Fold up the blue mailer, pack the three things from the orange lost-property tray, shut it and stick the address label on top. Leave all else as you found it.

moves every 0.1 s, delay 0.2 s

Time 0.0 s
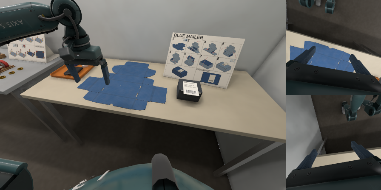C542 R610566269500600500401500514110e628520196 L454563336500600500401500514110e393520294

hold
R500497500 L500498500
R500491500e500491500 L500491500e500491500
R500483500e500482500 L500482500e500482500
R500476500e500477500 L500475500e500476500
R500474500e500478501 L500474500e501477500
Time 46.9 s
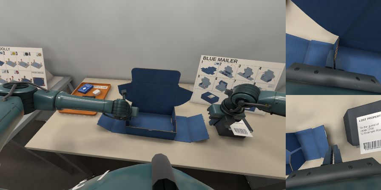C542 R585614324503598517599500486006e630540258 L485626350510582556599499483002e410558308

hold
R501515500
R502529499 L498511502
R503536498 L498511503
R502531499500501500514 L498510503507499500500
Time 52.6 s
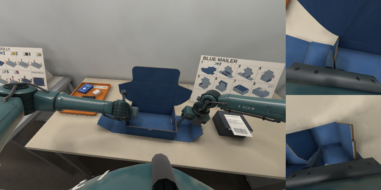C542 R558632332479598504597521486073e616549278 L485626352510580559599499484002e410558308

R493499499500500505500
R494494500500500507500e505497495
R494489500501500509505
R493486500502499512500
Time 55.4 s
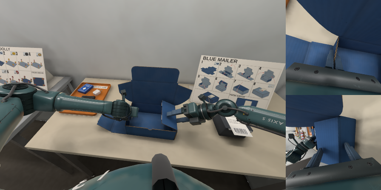C542 R538612331429565527569572508066e626555263 L485626351510580559599499484002e409558308

R495511506496507471500
R497515509498508469500e469478542 L498511501505500500500
R500518513500508470491e464485541
R504518513502508473500e464491535
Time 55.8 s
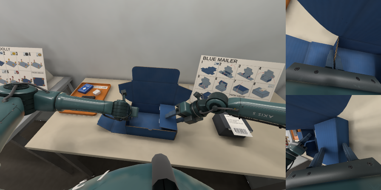C542 R538616332458586528590544499059e618545277 L485626352510580559599500484002e410558308

R505518512505507477487
R508517509507506482500
R508515508508505487490
R510516506507503492485
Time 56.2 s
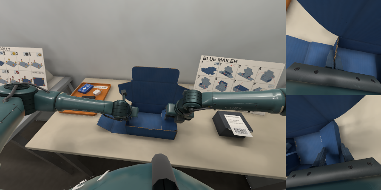C542 R540622336496594534599508489038e605543289 L485626352509580559599500485002e410558309

R510516505507501497483
R509519505505501499500
R507520505503501500491
R505515503501501499484
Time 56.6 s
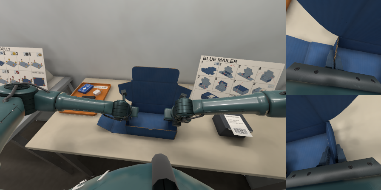C542 R543627338505590544599501487016e604547290 L485626352509580559599500485002e410558309

R504513503
hold
R503513503501500501500
hold
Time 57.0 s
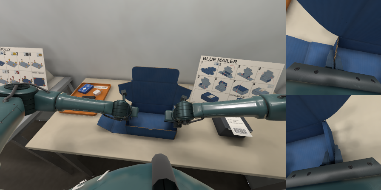C542 R544628338507590544599499486009e604547290 L485626352509580559599500485002e410559309

hold
hold
R502513503501501501508 L499511501505501500528
L500509501504501500500
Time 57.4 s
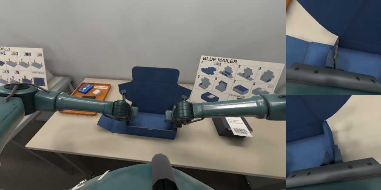C542 R544628338507590544599499487008e604547290 L485626352509580559599500485002e410559309

L499508501502500500500
R503512503501501501508 L499505501501499500500
L499498501
L499480497502499500500e497488501
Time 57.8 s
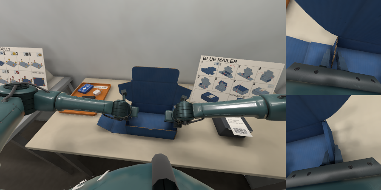C542 R544628338506589544599500486009e604547289 L485626352510581558599499484030e410558309

L498461493
R503512503 L498451489
R503513503 L495453486498500501497
R503515503501500500500 L480468485487500503500
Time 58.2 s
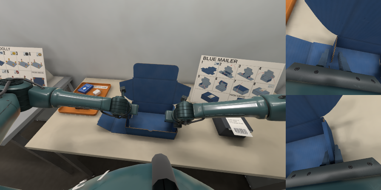C542 R544628338506590544599500486009e604547289 L485617349510580559599499485030e408554309

R503516503 L461484485475499505500
R502518503e498506501 L445494489469499505497
R502519503 L436499493469499505500
R503520503 L435510500480500503497
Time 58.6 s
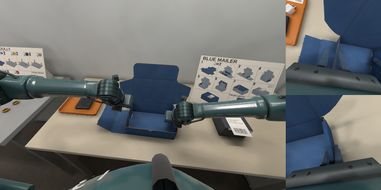C542 R544629338506590544599500486010e604547290 L473602342506591540599500485024e397543302

L440522506492500501500e470501468
R503519504 L450530508498500500497
L462528508
L479519505499500500497
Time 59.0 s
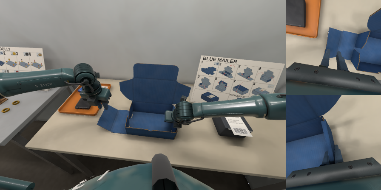C542 R544629338506590543599500486010e604546290 L447607341503598518599500485018e385543290

hold
L501501503500500501497
hold
L501501502500500500497
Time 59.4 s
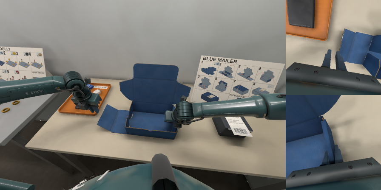C542 R544629338506590542599500486009e603546290 L440613343503598517599500485012e383544287

hold
hold
hold
hold
